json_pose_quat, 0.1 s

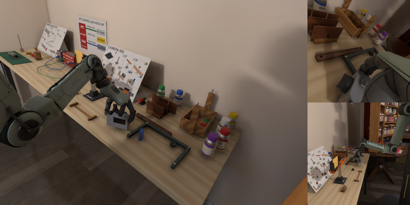R 389 356 880, -3 0 -100, 94 -34 -3, 98, tips 19 -2 149, 31 115 150, 8 115 150, -13 49 72. Base. Camera 405 -323 1354, 18 85 -50, 98 -15 11
{"arm": {"position": [0.389, 0.356, 0.880], "rotation": [0.008, -0.819, -0.573, 0.014], "gripper": 0.098, "thumb": [0.019, -0.002, 0.149], "index": [0.031, 0.115, 0.150], "middle": [0.008, 0.115, 0.150], "ring": [-0.013, 0.049, 0.072]}, "base": [0.000, 0.000, 0.000]}

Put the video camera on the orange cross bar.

{"arm": {"position": [0.376, 0.388, 0.916], "rotation": [0.036, -0.762, -0.644, 0.053], "gripper": 0.083, "thumb": [0.020, 0.027, 0.150], "index": [0.030, 0.100, 0.152], "middle": [0.008, 0.101, 0.150], "ring": [-0.013, 0.050, 0.070]}}
